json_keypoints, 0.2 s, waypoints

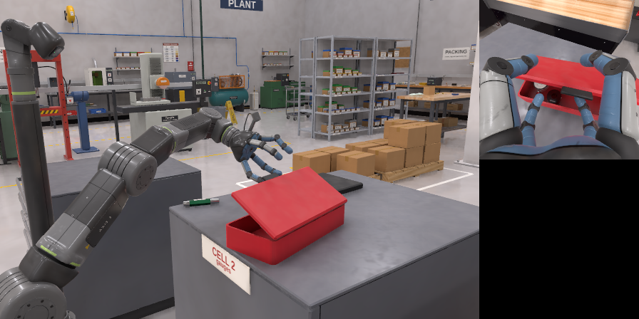R 443 503 179, 87 -25 -43, -49 -58 -65, 92, tips 0 -54 147, 54 0 146, 0 54 146, -54 0 146. Camera 566 -575 448, -20 95 -23, 98 21 -2
{"arm": {"points": [338.8, 532.7, 230.6, 470.4, 535.7, 215.7, 415.8, 470.6, 142.4], "thumb": [0.0, -53.7, 146.6], "index": [54.0, 0.0, 146.4], "middle": [-0.4, 54.5, 146.4], "ring": [-54.0, 0.0, 146.4]}}

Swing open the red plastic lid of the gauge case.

{"arm": {"points": [358.4, 501.1, 269.7, 489.4, 517.1, 267.0, 449.7, 450.1, 189.1], "thumb": [0.0, -54.4, 146.7], "index": [54.6, 0.0, 146.6], "middle": [0.2, 53.1, 146.4], "ring": [-54.6, 0.0, 146.6]}}
